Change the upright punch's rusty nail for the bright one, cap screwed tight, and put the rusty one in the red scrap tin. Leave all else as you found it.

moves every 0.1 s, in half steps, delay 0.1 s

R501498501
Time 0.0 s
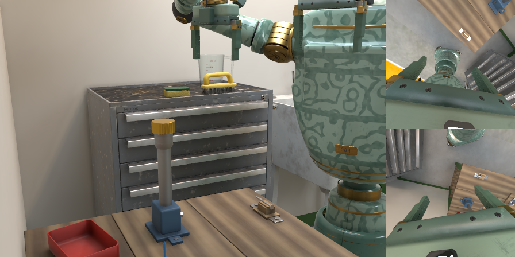C513 R515517505500600500578500437110e497481573 L568511455500600500422500563110e635463428

B501500499
L501498501 B503501497
R500500500 B507502494
B511502491
B514503489
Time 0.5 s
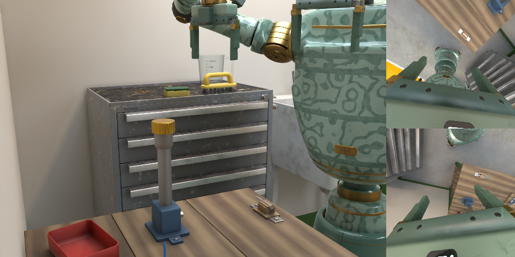C513 R514517505500600500577500436110e496481573 L566511454500600500423500564110e632463426

B516504487
B519504484
B521505482
B523505481
B524505480
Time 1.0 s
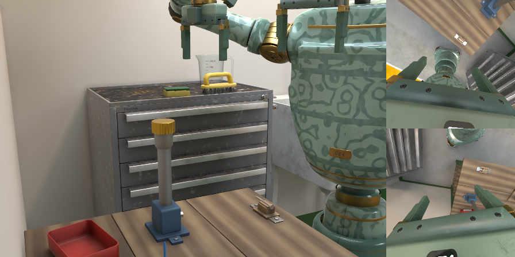C513 R506517502500600500573500431110e493481571 L555511448500600500427500569110e620463416

B526506478
B526506478
B526506478
B525506479
B524505480
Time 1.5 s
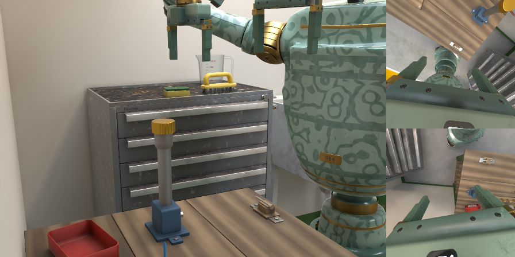C513 R497517500500600500567500425110e490481569 L541511441500600500434500575110e603463404

B523505481
L501500501 B521505482
B519504484
B517504486
B514503489
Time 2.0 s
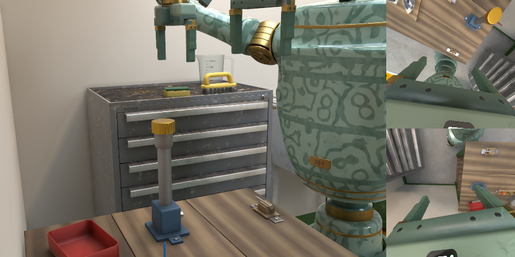C513 R490517498500600500562500422110e487481568 L531511437500600500438500579110e591463397

B510502491
B507502494
hold
hold
hold
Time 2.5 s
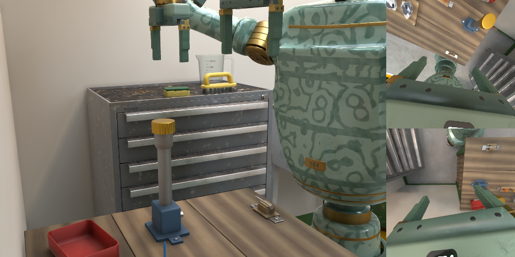C513 R487517498500600500560500420110e486481568 L526511436500600500440500580110e584463394

hold
hold
hold
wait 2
R500502500 L500502500
R500512500e501504501 L500512500e497514497
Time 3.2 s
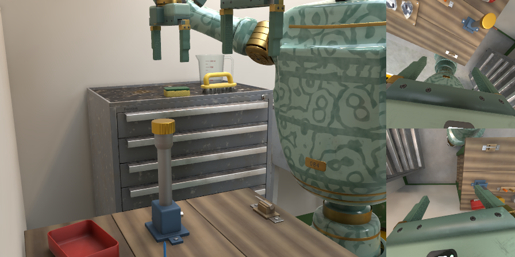C513 R487517498500600500560500420110e485481568 L526511436500600500440500580110e584463394

R499528499e501514501 L499530499e493532493
R499544499501500499500e497530500 L499544499501500499500e489546488
R499552499e496538501 L499550499e489550486
R500550500e497536503 L500550500e489550486
R501542501e501528504 L503542500e490546487
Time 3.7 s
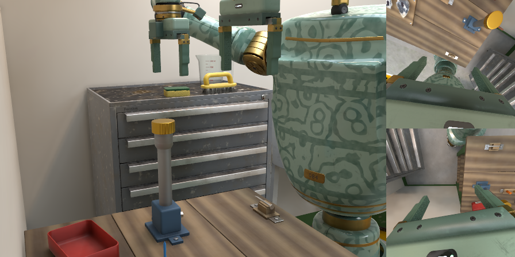C513 R486528497501600500560500420110e485489568 L526522436501600500440500580110e581475390

R504528502499500501500e504522504 L504528502499500501500e493538490
R506512503e505510506 L506512503e496520496
Re504498504
L503498503
R501500501
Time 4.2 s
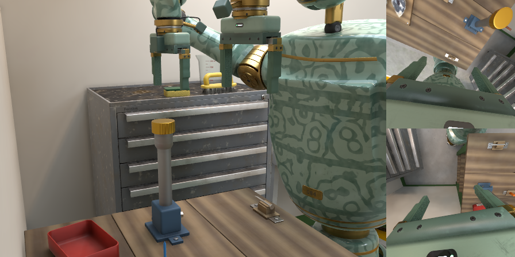C513 R487533498500600499560500420110e486491569 L527527436500600500440500580110e581480389

hold
hold
hold
L503500506503500500500
L503502511506502500500
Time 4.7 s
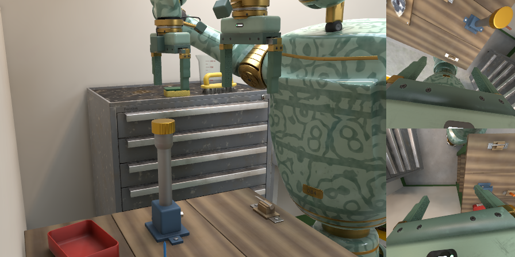C513 R487533498500600500560500420110e486491569 L526527436500600500440500580110e580480389

L501504518510502499500e499504499
L502504526514502498500e500500500
L502506534518502499500e500500500
L503506541523502498500e499506496
L504504548527500497500e496510496
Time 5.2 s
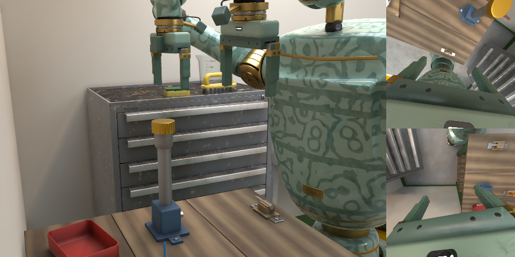C513 R487533498500600500560500420110e486491569 L527529443502599513441490580110e580481389

L503500555533498497500e497510494
L502496564537496495500e496512493
L502490569541494494500e496512493
L501482574545492493500e496514493
L498474576550486492500e496518490
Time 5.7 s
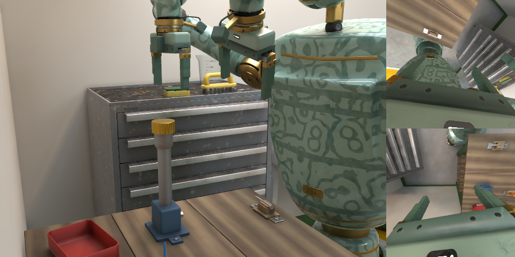C513 R487533498500600500560500420110e486491569 L527528458505591541439470573110e579483388

L494464575553482489500e497514491
L487454573556476486500e497514491
L478446567557470482500e495518491
L466440557559466478500e495522489
L453436547560460473500e496524487
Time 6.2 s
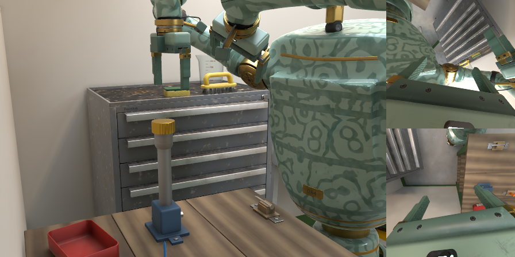C513 R487533498500600500560500420110e486491569 L524518478501561580422450539110e577487386

L441436531559454469500e495520491
L429444512556448463500e497522489
L418454495554444458500e496522490
L410472478549442453500e496522490
L405492461547438450500e496524490
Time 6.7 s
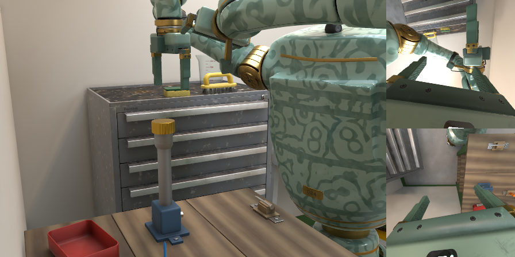C513 R487533498500600500560500420110e486491569 L504502484467514593407480470110e576493384

Re500500500 L407516442540436449500e497524489
L409536424533434447500
L416554406523434448500e502518487
L434562392508436454500e507514487
L454570378494438456500e513510485
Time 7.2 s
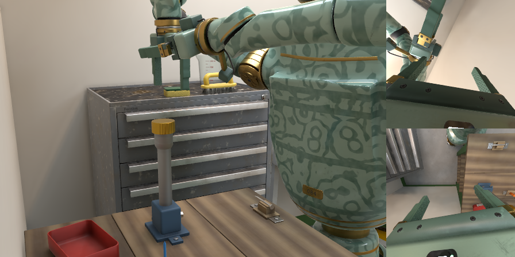C513 R487533498500600500560500420110e486491569 L481509467427513567439530427110e575497382

L477572368480442458500e519500485
L500566366469452461500e522496485
L521560368460464458500e524494485
Re501496499 L542550378457476455500e526492487
L561542390459488454500e527492488
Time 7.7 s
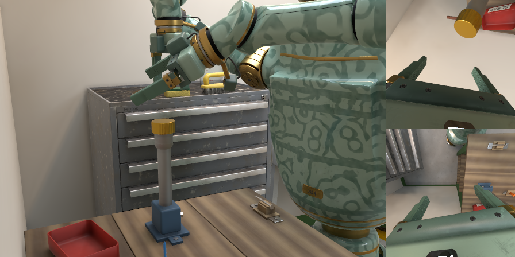C513 R487533498500600500560500420110e486491569 L478528429419557517495522402110e582497377

L573536403462498451500e530492488
L580526419467508451500e527488491
L585518433473516451500e526494489
L588508444476524454500e524494491
L588504456481528457500e523494492
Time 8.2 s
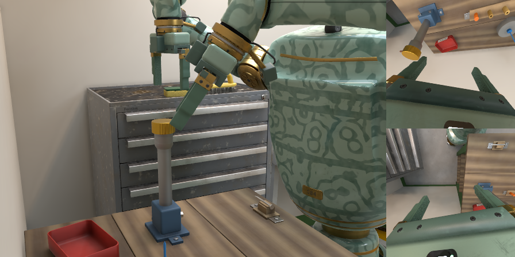C513 R487533498500600500560500420110e486491569 L499536406452588498492493401110e590496373

L582498461486530459500e520492495
L576494467490532463500e517496495
L570490475494534467500e517496495
L563488479497534473500e514492498
L554486482498532477500e513498496
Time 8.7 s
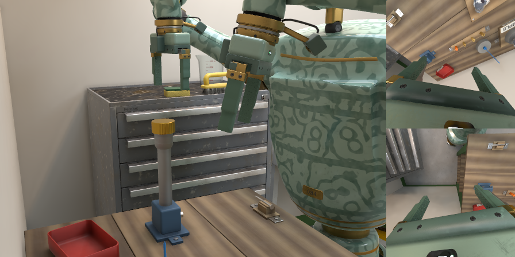C513 R487533498500600500560500420110e486491569 L520535397483598498460491409110e596495371

L547486483498528480500
L536488485499524484500
L531488490500522489500
L526492492502518490500
L517494495500512492500
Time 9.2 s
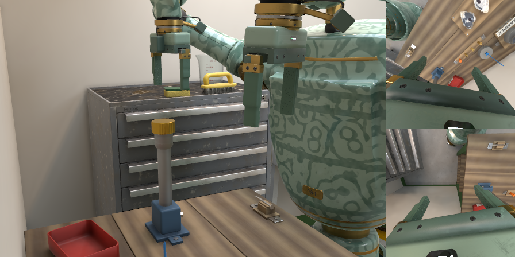C513 R487533498500600500560500420110e486491569 L531532393497600500438498422110e599494370

L510496496499506496500
hold
hold
hold
R494500500501480499460 L488498511500508500465
